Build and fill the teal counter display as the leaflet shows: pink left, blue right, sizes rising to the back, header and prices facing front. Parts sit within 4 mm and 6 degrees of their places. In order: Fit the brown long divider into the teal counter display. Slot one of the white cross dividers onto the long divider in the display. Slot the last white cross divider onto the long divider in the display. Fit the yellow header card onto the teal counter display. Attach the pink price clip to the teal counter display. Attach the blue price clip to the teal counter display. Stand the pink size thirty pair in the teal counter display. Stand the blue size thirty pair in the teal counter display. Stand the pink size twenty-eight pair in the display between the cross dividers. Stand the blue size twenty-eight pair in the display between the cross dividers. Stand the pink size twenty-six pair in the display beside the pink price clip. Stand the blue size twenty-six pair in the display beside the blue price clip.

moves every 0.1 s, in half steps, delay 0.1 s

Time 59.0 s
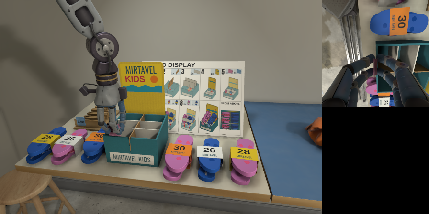C524 R457584403500600500521500598001t519492646i518509646m482508646r482491646e413441383

R501512504
R502510507
R502510507
R501512504
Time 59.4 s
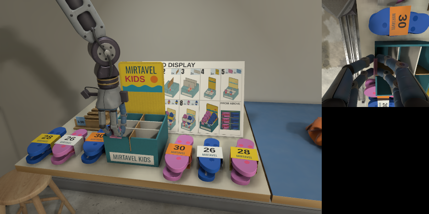C524 R457587404499600501520499598001t519492646i518509646m482508646r482491646e414443384

R501514503
R501518498
R501520498
R499518497
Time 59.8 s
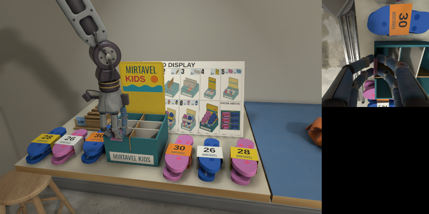C524 R458590404499600501520499598001t519492646i518509646m482508646r482491646e416445385

R498514499
R500508500
hold
hold
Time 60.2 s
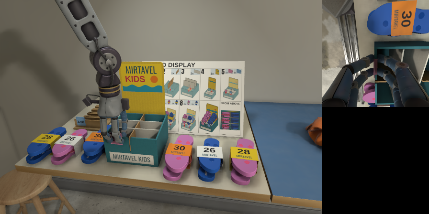C524 R457593404499600501520499598001t519492646i518509646m482508646r482491646e418447385

Rt500522487i500467479m500468479r500532480
Rt500508497i500488495m500488495r500512495
Rt500499500i500500501m500500501r500500501
Ri500501500m500501500r500499500
Rt500500499
Rt500500499i500500499m500500499r500500499
Rt500498499i500502499m500502499r500498499
Rt500493500i500506499m500507499r500494499
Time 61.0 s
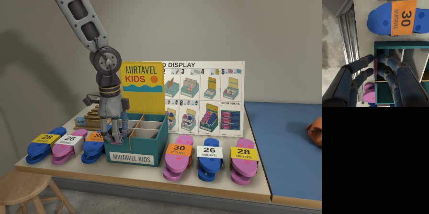C524 R457593404499600501520499598006t519489646i518512647m482511647r482489647e418447385

Rt500492501i500508500m500508500r500492500
Rt500495500i500505500m500506500r500495500
Rt500498500m500502500
hold
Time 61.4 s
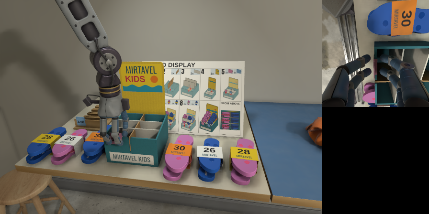C524 R457593404499600501520499598020t519482646i518518646m482518646r482482646e418447385

hold
R500480500
R498462499
R494452506
R486458518
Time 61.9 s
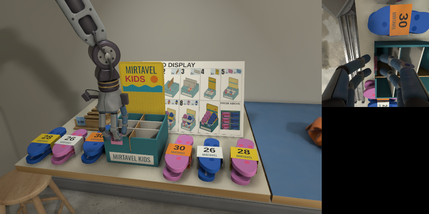C524 R457588404500600501520499598020t519482646i518518646m482518646r482482646e415444384

R465470541
R448486563
R437498578
R433500583
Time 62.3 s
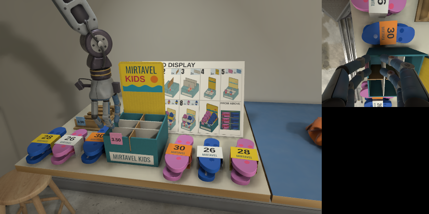C524 R449583414500600500520500598020t519482646i518518646m482518646r482482646e408439388

R430502586
R430504584500502500500
R430510584
R430514584
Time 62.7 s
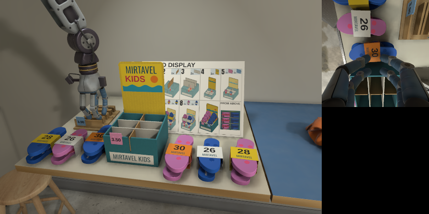C524 R435583432500600500521500598020t519482646i518518646m482518646r482482646e400439399

R432516585
R432520585
R433522583
R431524581502502501500
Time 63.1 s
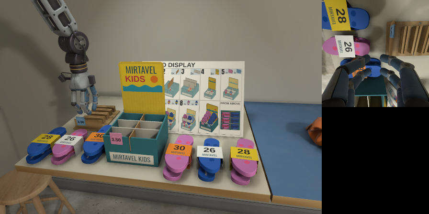C524 R420587451500600500521500598020t519482646i518518646m482518646r482482646e392442411

R437528576
R444532568
R464534545
R482534522
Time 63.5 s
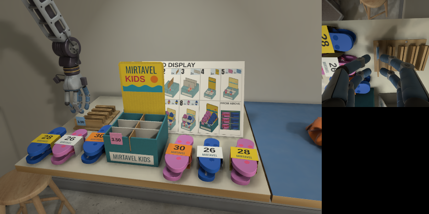C524 R408593466500600500522500598020t519482646i518518646m482518646r482482646e385448423

R496522507
R497508501
hold
hold
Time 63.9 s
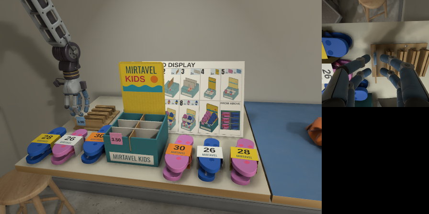C524 R406597468500600500522500598020t519482646i518518646m482518646r482482646e384452426

hold
R500514500
R500530500
R500538500
R500536500
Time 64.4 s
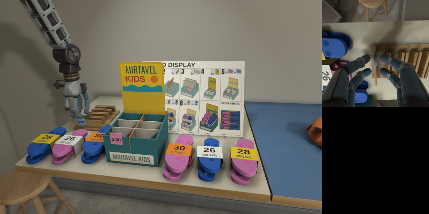C524 R406600468500600500522500598020t519482646i518518646m482518646r482482646e385454428

R500532500
R500526500
R500516500
hold
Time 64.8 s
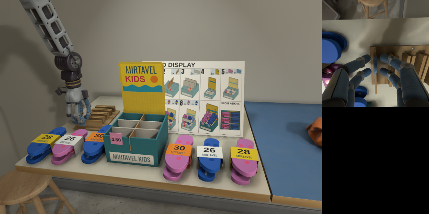C524 R406607468500600500522500598020t519482646i518518646m482518646r482482646e387459431

R500500500
hold
Rt500501500m500499500
Rt500504500i500496500m500496500r500504500
hold
Rt500504500m500496500
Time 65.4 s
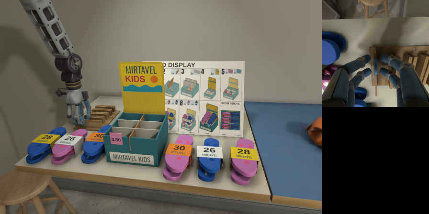C524 R406608468500600500522500598018t519483646i518518646m482517646r482483646e387460431

Rt500504500i500496500m500496500r500504500
Rt500504500m500496500r500504500
Rt500504500i500496500m500496500r500504500
Rt500504500i500496500m500496500r500504500
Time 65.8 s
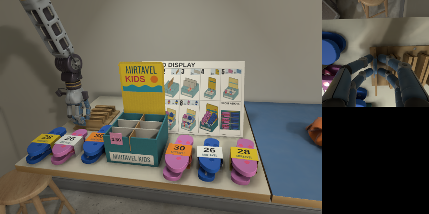C524 R406608468500600500522500598008t519489646i518513646m482512646r482488646e387460431

Rt500499500i500496500m500498500r500504500
Rt500505498i500493497m500493497r500507497
Rt500517492i500477488m500476488r500523488
Rt500527484i500465477m500463475r500535476
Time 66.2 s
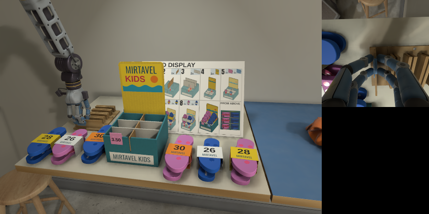C524 R406608468500600500522500598005t519489646i518510646m482511647r482490647e387460431

R500498500t500529482i500462473m500461472r500539472
R500482500
R503466499t499527482r500538473
R513456492
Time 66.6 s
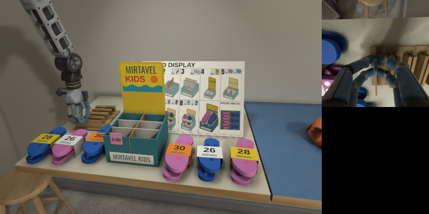C524 R406605468500600500521500598001t519492646i518509645m482509646r482491645e386457429

R526454483
R547450473
R564446464
R575444457
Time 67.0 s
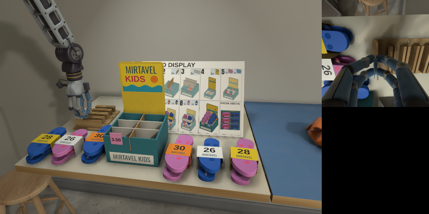C524 R412597464500600501521499598001t518492645i518509645m482509646r482492645e388452424

R576442453
R576446447
R572454440
R566466427
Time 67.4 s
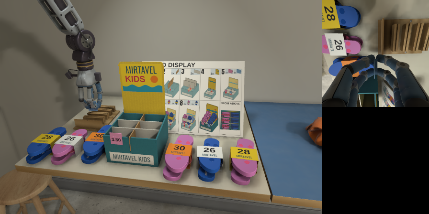C524 R430583453500600501522499598001t518492645i518509645m482509646r482492645e395443409

R559478416
R553486410
R549492407
R551496407
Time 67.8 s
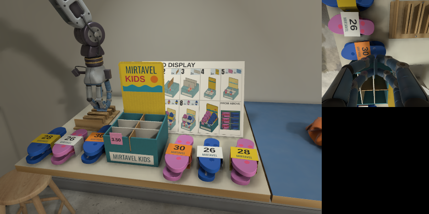C524 R441579437500600501521499598001t518492645i518509645m482509646r482492645e400439400

R558500412498500499500
R568506421
R576510428
R583514434
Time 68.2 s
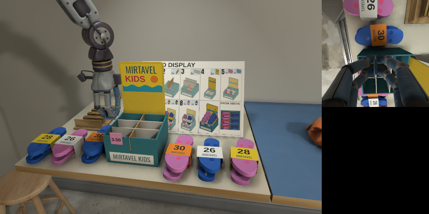C524 R453579418500600501521499598001t518492645i518509645m482509646r482492645e407439390

R585514439
R581516445
R572514448
R557510460
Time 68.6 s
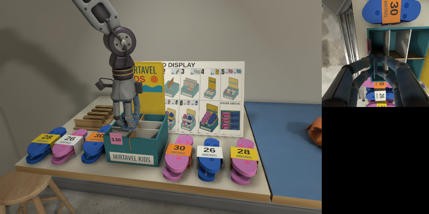C524 R470582405499600501521500598001t518492645i518509645m482509646r482492645e417444382

R538508473
R519504487
hold
Rt500526483i500462472
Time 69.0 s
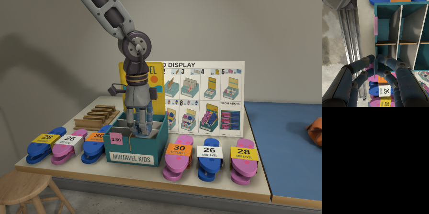C524 R479584398499600500522500598001t518492645i518509645m482509646r482492645e422448378

hold
hold
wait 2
R503508499500498500500
R504516499502496501500
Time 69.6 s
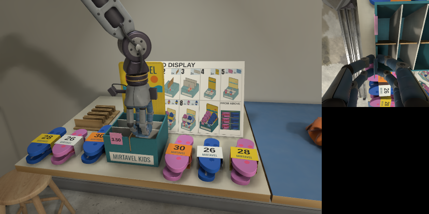C524 R479584398500600500521500598001t519492645i518509645m482509646r482492645e422449379

R504518501
R501514504
R500512506
R500508506
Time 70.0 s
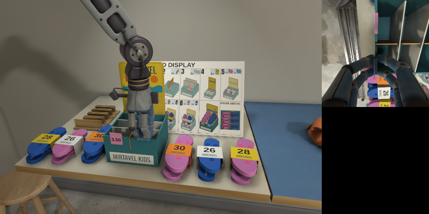C524 R479588399499600501520499598001t519492645i518509645m482509646r482492645e424451379

R501510504
R499514502
R500520500
R501520498
